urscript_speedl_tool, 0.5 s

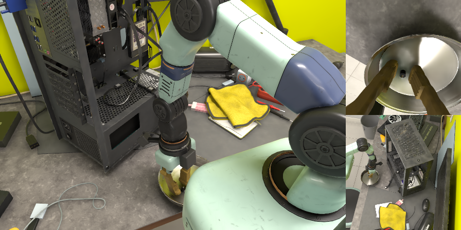R 34 532 366, 13 99 -12, 67 0 74, 20. Camera 564, 2 65 76, 100 -3 0

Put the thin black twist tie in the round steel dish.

speedl(in_tool([0.027, 0.028, -0.169, 0.01, 0.26, -0.09]), a=5)
rq_move(218)
